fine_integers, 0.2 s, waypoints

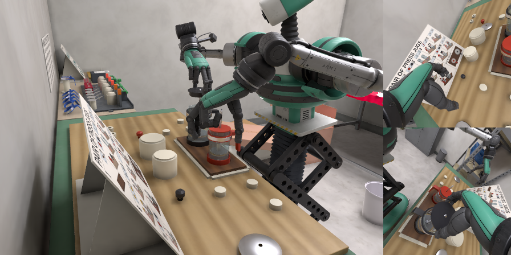R 381 -44 240, 0 1 -100, 0 100 1, 79, tips 15 -5 124, 23 88 125, 6 89 126, -10 43 56, -22 42 51. L 513 322 225, 0 0 -100, -76 65 0, 81, tips 15 1 124, 24 -95 126, 6 -95 125, -10 -40 66, -21 -39 59. Base. Camera 799 831 466, -38 -85 -36, -92 40 1
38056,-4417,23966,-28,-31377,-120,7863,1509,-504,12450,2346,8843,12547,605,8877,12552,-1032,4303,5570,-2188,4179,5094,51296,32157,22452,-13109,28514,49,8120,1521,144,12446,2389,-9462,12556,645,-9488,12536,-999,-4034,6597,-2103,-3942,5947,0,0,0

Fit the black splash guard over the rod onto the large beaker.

38080,-4409,23133,-28,-31379,-121,6344,1474,634,12624,2344,8368,12534,619,8155,12467,-1055,4336,5549,-2147,4174,5090,51299,32151,22452,-13108,28513,50,8145,1528,175,12443,2386,-9479,12554,638,-9486,12534,-1006,-4012,6544,-2159,-3941,5951,-4,5,-1
